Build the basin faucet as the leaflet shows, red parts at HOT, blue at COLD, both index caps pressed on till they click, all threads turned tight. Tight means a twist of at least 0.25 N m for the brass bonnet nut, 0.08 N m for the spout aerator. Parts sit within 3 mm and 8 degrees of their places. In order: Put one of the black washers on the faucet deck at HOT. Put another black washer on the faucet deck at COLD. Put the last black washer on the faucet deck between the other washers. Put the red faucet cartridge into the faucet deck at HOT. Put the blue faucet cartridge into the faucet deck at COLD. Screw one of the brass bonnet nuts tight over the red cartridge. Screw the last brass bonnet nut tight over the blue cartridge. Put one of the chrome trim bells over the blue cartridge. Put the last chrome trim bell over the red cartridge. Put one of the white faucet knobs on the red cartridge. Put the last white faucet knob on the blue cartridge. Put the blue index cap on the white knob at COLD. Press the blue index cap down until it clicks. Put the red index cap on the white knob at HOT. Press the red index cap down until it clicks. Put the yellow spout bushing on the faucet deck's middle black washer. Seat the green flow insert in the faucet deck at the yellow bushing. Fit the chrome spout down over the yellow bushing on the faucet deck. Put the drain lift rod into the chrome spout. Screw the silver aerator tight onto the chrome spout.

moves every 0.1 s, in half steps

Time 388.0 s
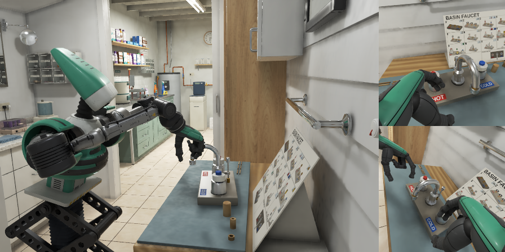C510 R498569507494597522583493555039t515520624i524574625m506574625r490540566l478539559e412548439 L499581567500586448400504506060t515491625i524415626m507416626r490460566l479461560e442543672

R533484541493462491500t500499500i500501500m500501500r500500501e556492533 L486476604522524500500
R532486539495462491500m500501500e558492538 L486478604522524500500
R533486537494462493500t500499500m500501500 L489480599521524502500
R533484537493462491500 L491484576519520501500
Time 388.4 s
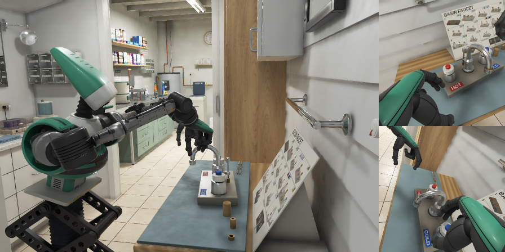C510 R505565514494599516565492575041t515519624i524575625m506575625r490540566l478540559e424546446 L496576588493592461402502522060t515491625i524415626m507416626r490460566l479461560e428552681

R532488539493462491500 L493490551516516502500
R533486537493460491500 L497494525511510500500
R533486537492460493500
R532486539493462491500
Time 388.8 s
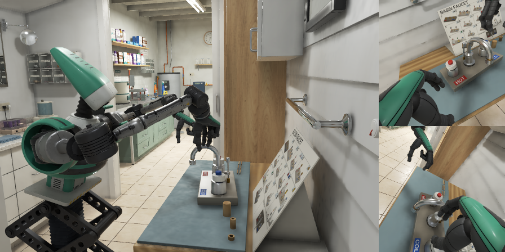C510 R512563522497599510541493591041t515519625i524575625m506575625r490540566l478540559e435545458 L495576593491594467404501528060t515491625i524415626m507416626r490460566l479461560e426554682

R530486538493462491500
R527488535493462491500
R527488535493462491500
R534488539494468493500
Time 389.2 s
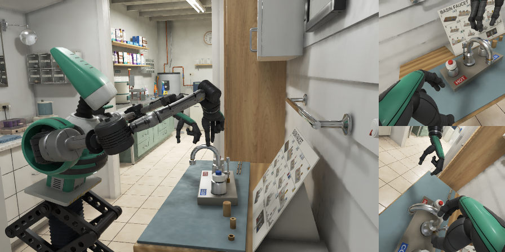C510 R518560529501600505515495599041t515519625i524575625m506575625r490540566l478540559e444543472 L495576593491594467404500528060t515491625i524415626m507416626r490460566l479461560e426554681

R539492548496476494500
R538514550497486497500
R532538543
R521558523
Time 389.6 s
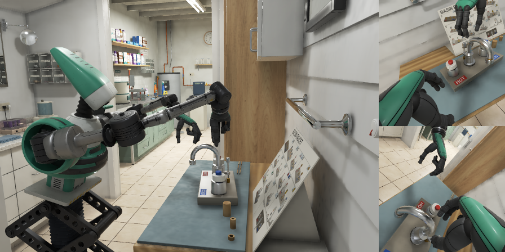C510 R525565538502600503507497600041t515519625i524575625m506575625r490540566l478540559e450542491 L495576593491594467404500528060t515491625i524415626m507416626r490460566l479461560e426554681

R510564508e500528483
R503562499
R499550497
R498528499
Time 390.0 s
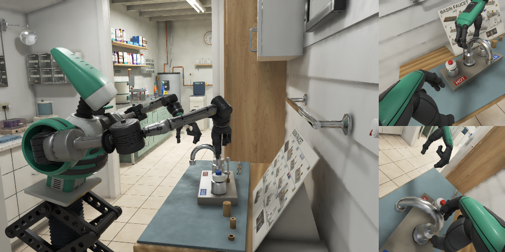C510 R526576538502600503507497600041t515519625i524575625m506575625r490540566l478540559e451547487 L495576593491594467404500528060t515491625i524415626m507416626r490460566l479461560e426554681

R499510502
R499500502
L500500500
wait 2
R501514498t500503500i500497500m500498500
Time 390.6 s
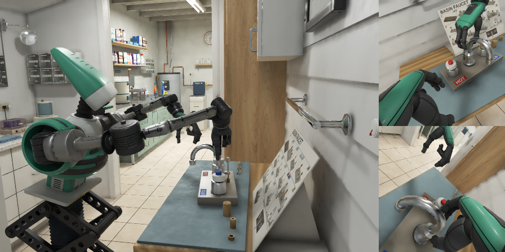C510 R526577539503600503507497600041t515519625i524575625m506575625r490540566l478540559e451548487 L495576593491594467404500528060t515491625i524415626m507416626r490460566l479461560e426554681

R501530498t500506500i500495500m500495500
R503536499i500495500
R503528499t500505500i500495500m500495500
R500518500t500504500i500495500m500495500
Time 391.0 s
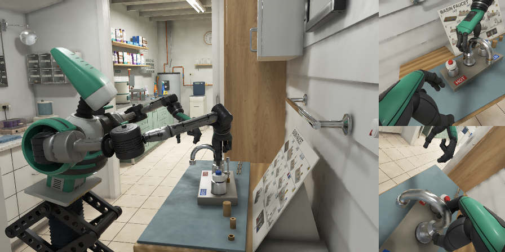C510 R527583538502600503507497600030t515525625i524569625m506570625r490540566l478540559e451551486 L495576593491594467404500528060t515491625i524415626m507416626r490460566l479461560e426554681

R500508500t500504500i500495500m500495500
R500502500t500505500i500495500m500495500
Rt500505500i500495500m500495500
Rt500505500i500495500m500495500
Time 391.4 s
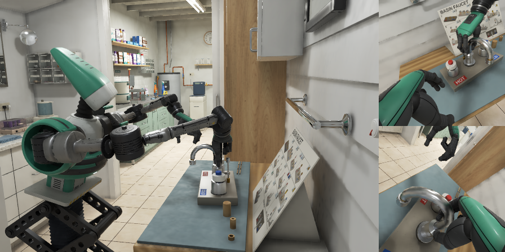C510 R527584538503600503507497600018t515530625i524563625m506563625r490540566l478540559e451552486 L495576593491594467404500528060t515491625i524415626m507416626r490460566l479461560e426554681

Rt500505500i500495500m500495500
Rt500505500i500494500m500498500
Rt500505498i499497499m500498499r500500499
Rt501514495i498494497m500494497r500500497l501500498
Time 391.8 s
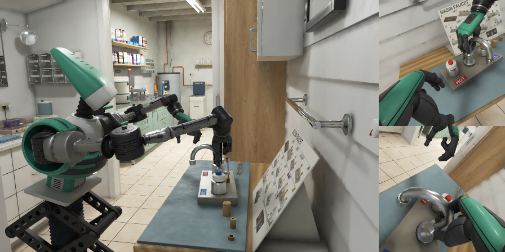C510 R527584538503600503507497600013t515532625i524559626m506561626r490540566l478540559e451552486 L495576593491594467404500528060t515491625i524415626m507416626r490460566l479461560e426554681

Rt502522491i498490495m500490495
Ri498489496r500500497l501500497
Rt502521492i498488496m499489495r500500497
Rr500500497l500500498
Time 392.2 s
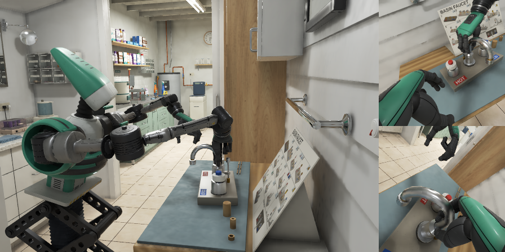C510 R527585538502600503507497600010t515535624i524559625m506560625r490540562l479540556e451552485 L495576593491594467404500528060t515491625i524415626m507416626r490460566l479461560e426554681

R498496499r500500497l500500498
Ri497489496r500500497l500500498
hold
Rr500501497l500501498
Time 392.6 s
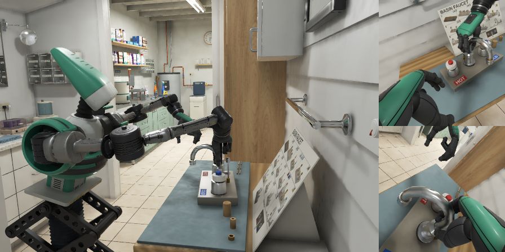C510 R527584538502600503507497600010t515534624i524559625m505560625r490540559l479540554e451552485 L495576593491594467404500528060t515491625i524415626m507416626r490460566l479461560e426554681

hold
R500496500
R500500500r499501499l500501499
R500506500
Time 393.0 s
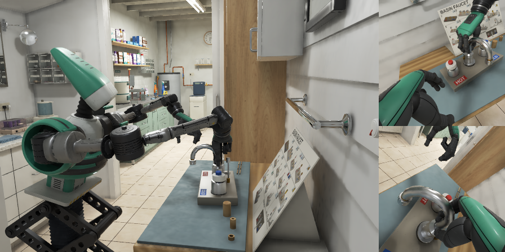C510 R527584538502600503507497600010t515534624i524559625m505560625r490541557l478541552e451552485 L495576593491594467404500528060t515491625i524415626m507416626r490460566l479461560e426554681

R501512498
R503518499r500502499l500501499
R503524497
R503530497
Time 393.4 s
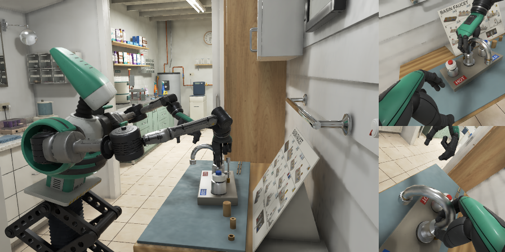C510 R527585538503600504507496600010t515535624i524559625m505560624r490543556l478542551e451553485 L495575593491594467404501528060t515491625i524415626m507416626r490460566l479461560e426554681

R504532495
R504530495497500501500
hold
hold
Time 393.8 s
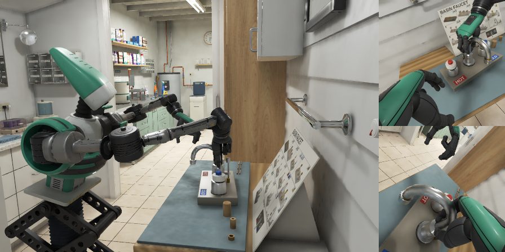C510 R527585538504600504507495600010t515534624i524559625m505559623r490543556l478542551e451553485 L495576593491594467404501528060t515491625i524415626m507416626r490460566l479461560e426554681

R506536496
R506542496
hold
R507542494
hold
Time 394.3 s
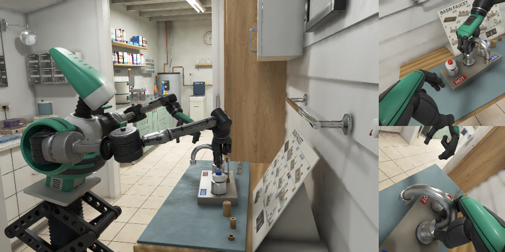C510 R527586539505600505507495600010t515533624i524558625m505559623r490543556l478542551e451554485 L494575593491594467404501528060t515491625i524415626m507416626r490460566l479461560e426554681

hold
R502522494t502517494i499493497m500494498
R500506496t500506498i500497499m500498499
R499500497t500499500i500501500m500500499e499488497
R498496499t500498500m500501500
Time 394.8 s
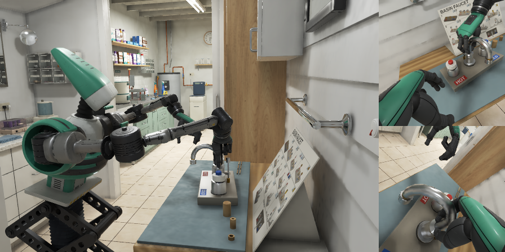C510 R527585538503600503507496600013t516532624i524560625m505560623r490543556l478542551e451553485 L496576593491594467404500528060t515491625i524415626m507416626r490460566l479461560e426554681

R498492499t500498500i499502500m500501500
R498488499500502500500t500497500i499502500m500502500
R503476499500514500500t500494500i500506500m500506501r500499501l500499501
R508468497501526503500t500491500i500511500m501513501r500500503l501498504
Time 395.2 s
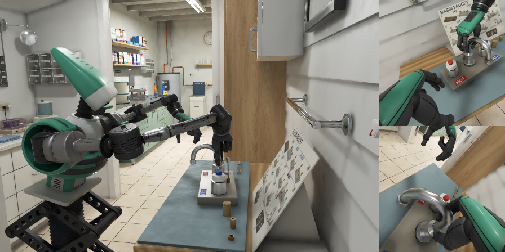C510 R527582538503600503513497599022t515528624i524565625m505565623r490542556l478542551e450551484 L495576593491594467404501528060t515491625i524415626m507416626r490460566l479461560e426554681

R521472496501534503500i500509500m501510502r500499504l500499503
R535486494501536503500m501505501r500497504l501498505
R542496497499534502500r500498506l500500503
R538500496499528502500l500500503
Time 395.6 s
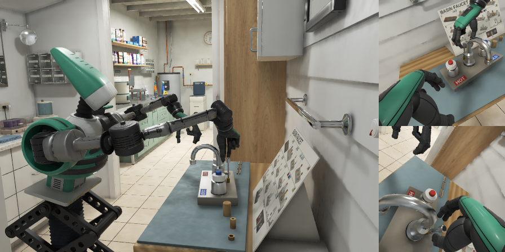C510 R534579537501600503536497593035t515522624i523572625m506573625r490540563l478540557e450549486 L495576593491594467404500528060t515491625i524415626m507416626r490460566l479461560e426554681

R522502498500516500500l500500502
R508502497r500500502
hold
R500500500l501500501
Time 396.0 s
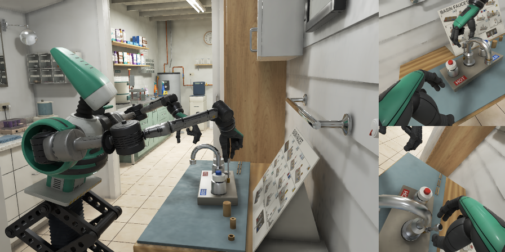C510 R536579537502600503541497591036t515522624i523572625m506573625r490540565l478540558e451548488 L495576593491594467404501528060t515491625i524415626m507416626r490460566l479461560e426554681

hold
Rl500499501
Rl500499501
hold
R500502500
hold
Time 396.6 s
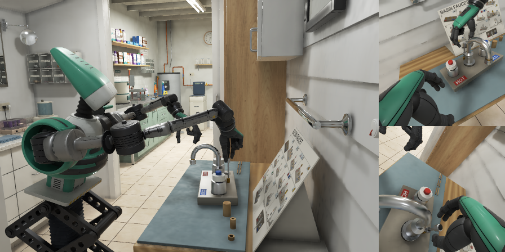C510 R536579537502600503540497591036t515522624i523572625m506573625r490540566l478539560e451548488 L495576593491594467404500528060t515491625i524415626m507416626r490460566l479461560e426554681

hold
hold
R506500502
R511502504
